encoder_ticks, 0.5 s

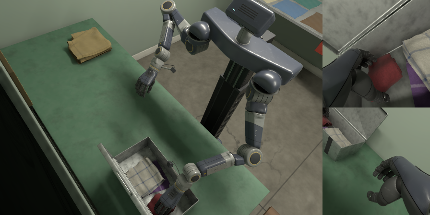R joints 97 91 -114 135 32 -29 55, 388 -243 1013, 24 9 -97, 93 26 26, 39, tips 15 20 124, 21 74 125, 4 74 126, -13 74 122, -27 77 109. L joints 42 48 -72 65 24 -48 32, 647 258 848, 10 1 -100, -99 -8 -10, 85, tips 15 3 124, 21 -97 125, 4 -97 125, -13 -97 122, -27 -94 107. Torso joints 636. Base. Camera 934 405 2041, -43 -41 -80, -77 63 10
3146,3089,746,3580,2409,1722,2669,39,15,20,124,21,74,125,4,74,126,-13,74,122,-27,77,109,2524,2596,1224,2793,2322,1505,2417,85,15,3,124,21,-97,125,4,-97,125,-13,-97,122,-27,-94,107,636,0,0,2048

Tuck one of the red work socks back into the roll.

3146,3089,746,3580,2409,1722,2669,39,15,20,124,21,74,125,4,73,126,-13,74,122,-27,76,109,2517,2585,1224,2772,2312,1526,2418,86,15,4,124,21,-97,125,4,-97,125,-12,-97,122,-28,-97,106,636,0,0,2048
